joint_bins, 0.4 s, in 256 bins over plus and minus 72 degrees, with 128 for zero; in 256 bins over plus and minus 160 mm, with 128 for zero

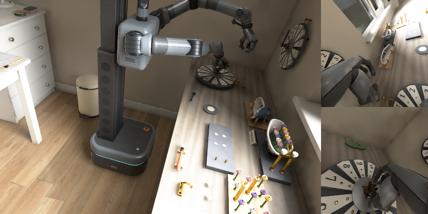R joints 98 6 -94 70 70 -45 56, 568 276 836, 0 0 -100, 74 67 0, 12, tips 17 26 108, 26 66 109, 6 44 74, -13 40 66. L joints 110 69 -99 81 127 -55 -19, 681 217 1033, 0 0 -100, -70 71 -1, 12, tips 17 -27 107, 26 -66 109, 6 -44 74, -13 -40 66. Torso joints 530. Base. Camera 391 -1237 1530, -10 79 -60, 96 23 15

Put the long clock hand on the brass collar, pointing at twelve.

129 129 129 129 129 127 128 30 128 128 128 128 128 128 128 128 128 128 128 128 128 128 128 128 128 128 128 33 128 128 128 128 128 128 128 128 128 128 128 128 128 128 128 128
